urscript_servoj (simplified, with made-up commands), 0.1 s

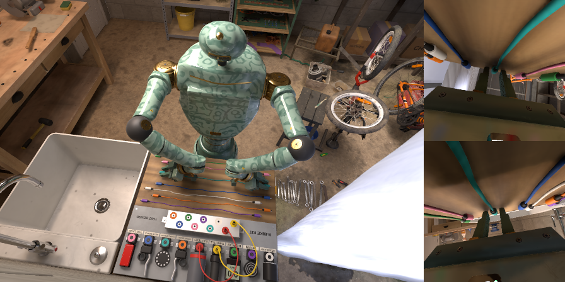R joints 103 8 -136 104 130 -121 45, 390 -225 16, 1 -79 -61, 100 1 0, 23. L joints 101 19 -133 109 125 -127 48, 386 270 16, 0 79 -61, -100 0 0, 23. Torso joints 319. Base. Camera 823 40 997, -55 -5 -83, -13 99 3
right: servoj([1.8042, 0.1348, -2.3687, 1.8132, 2.2648, -2.1050, 0.7902])
right: rq_move(201)
left: servoj([1.7653, 0.3288, -2.3234, 1.9044, 2.1881, -2.2137, 0.8416])
left: rq_move(201)
set_torso([0.319])
set_base([0.000, 0.000, 0.0000])

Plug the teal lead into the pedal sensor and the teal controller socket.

right: servoj([1.8034, 0.1354, -2.3681, 1.8113, 2.2641, -2.1052, 0.7884])
left: servoj([1.7662, 0.3259, -2.3253, 1.9055, 2.1875, -2.2130, 0.8466])
